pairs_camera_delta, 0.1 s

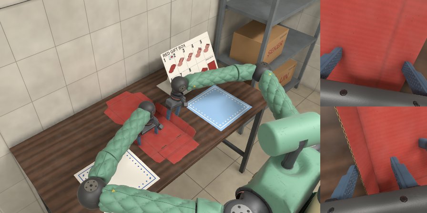R 70 52 1656, -14 81 57, -73 30 -62, 60. L -66 167 1592, 0 73 68, -74 45 -49, 110. Base. Camera 1214, 0 -74 -68

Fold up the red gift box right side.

R: position x=+3 y=+0 z=+4 rotation rx=-0.3 ry=-0.1 rz=+0.2 | L: position x=+1 y=+5 z=+5 rotation rx=+0.3 ry=+0.4 rz=-0.5 | base forward=+0 left=+0 turn_left=+0.0
